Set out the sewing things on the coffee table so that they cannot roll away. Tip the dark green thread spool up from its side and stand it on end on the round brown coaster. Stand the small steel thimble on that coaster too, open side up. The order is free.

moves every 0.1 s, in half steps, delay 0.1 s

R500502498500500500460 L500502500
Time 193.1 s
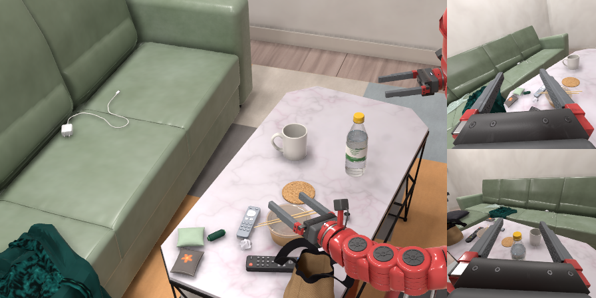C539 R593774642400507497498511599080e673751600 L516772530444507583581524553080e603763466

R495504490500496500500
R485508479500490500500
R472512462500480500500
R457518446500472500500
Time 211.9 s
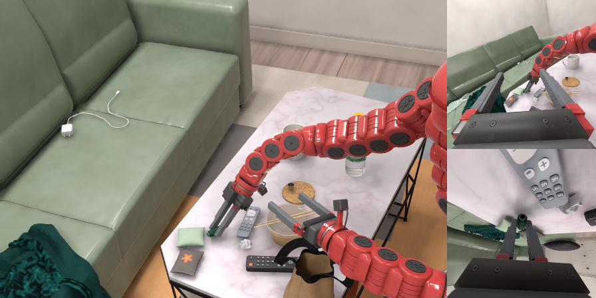C539 R468839575443576469552505415019e556776589 L515772530444507583581524553080e599775455

R535442552538430526500
R544456566544420532500
R554468567546418535500
R564474567550418539500
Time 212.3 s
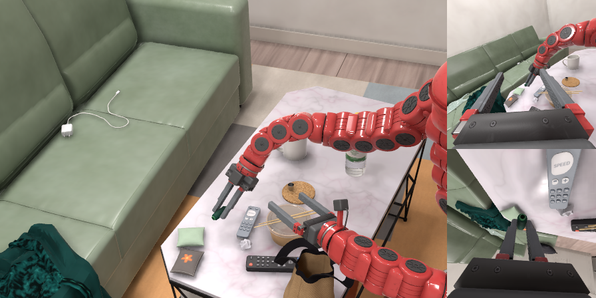C539 R474829584444575464578533447019e562776598 L515772530444507583581524553080e599775455

R576480562554422541500
R585480557559428545500
R595482553563432545500
R603484548565436544500
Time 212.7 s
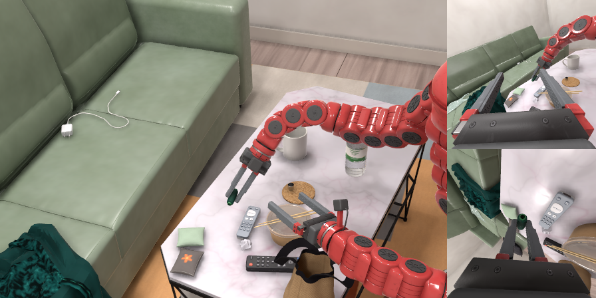C539 R485826593442573464581558488019e576780606 L515772530444507583581524553080e599775455

R607484544569438544500e634518537
R611488542572442542500
R614492540576444540500
R616496540582450535500
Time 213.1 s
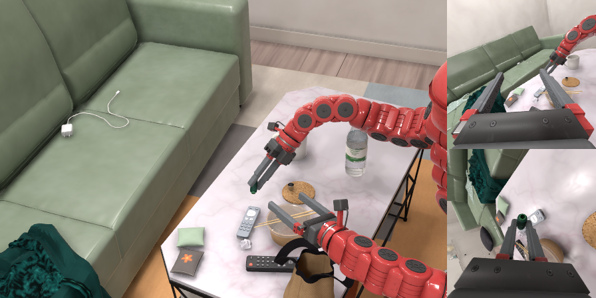C539 R502823601435571472561570537019e598782611 L515772530444507583581524553080e599775455

R614502540586456533500
R612514540588464525500
R608524538587474517500
R598536535583486509500
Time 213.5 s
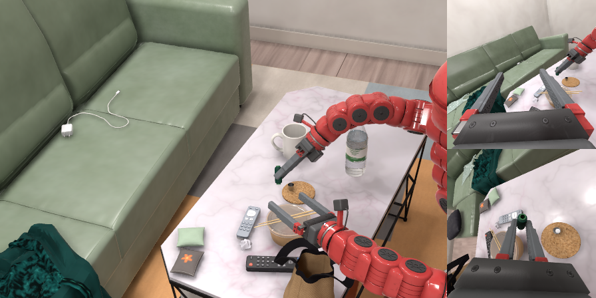C539 R520823608428569491539550577019e621779612 L515772530444507583581524553080e599775455

R584542527576494504500e587512449
R565546524566498498500
R551548521556500495500
R535548516542500494500
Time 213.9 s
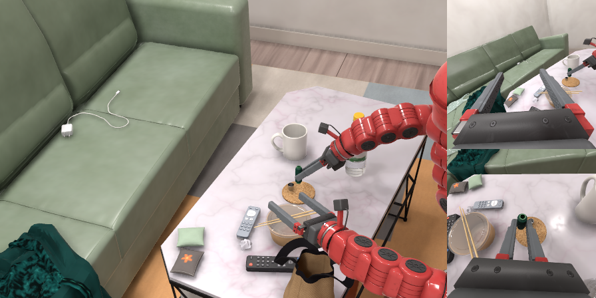C539 R534831613427566518534512593019e633783604 L515772530444507583581524553080e599775455

R519544511528498494500
R510532503
hold
hold
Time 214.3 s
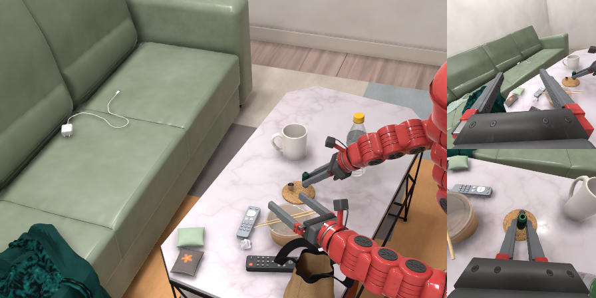C539 R536836615429565525534500594019e634787601 L515772530444507583581524553080e599775455

hold
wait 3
R498500500
hold
hold
